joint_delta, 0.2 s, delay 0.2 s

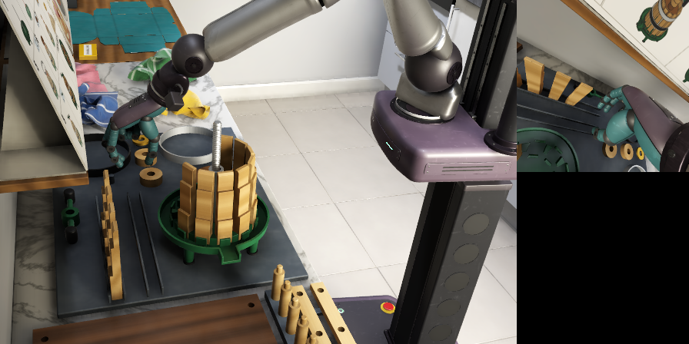R joints -32 45 -29 84 19 22 5, 677 116 158, -2 -1 -100, 100 -9 -2, 38, tips 15 20 124, 24 74 126, 6 73 125, -9 40 66, -21 39 60. Torso joints 752. Base. Camera 630 1134 791, -16 -83 -54, -99 14 7

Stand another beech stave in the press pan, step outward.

R634548652388530506309501t500500500i501500500m500500500l500500500
